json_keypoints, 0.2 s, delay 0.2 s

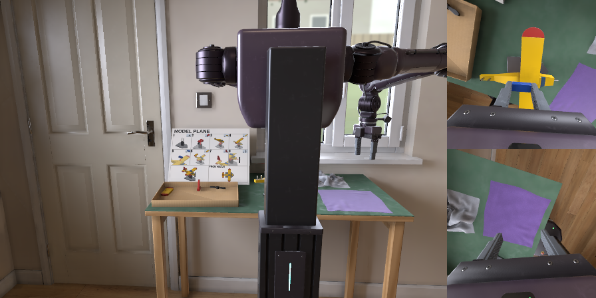R 365 -373 212, -1 0 -100, -94 -34 1, 76. L 418 -28 167, 0 1 -100, 30 -95 -1, 37. Base. Camera -915 117 514, 97 7 -21, 7 -100 -1
{"right": {"points": [366.0, -373.5, 332.0, 410.4, -356.8, 211.8, 319.9, -389.5, 212.3]}, "left": {"points": [418.1, -29.3, 287.0, 426.2, -55.4, 166.7, 409.3, -1.0, 167.2]}, "base": [0.0, 0.0, 0.000]}

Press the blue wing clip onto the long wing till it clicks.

{"right": {"points": [366.4, -372.2, 333.1, 410.9, -355.5, 212.8, 320.4, -388.2, 213.3]}, "left": {"points": [413.6, -50.1, 271.8, 417.9, -59.7, 151.8, 410.6, -39.6, 151.8]}}
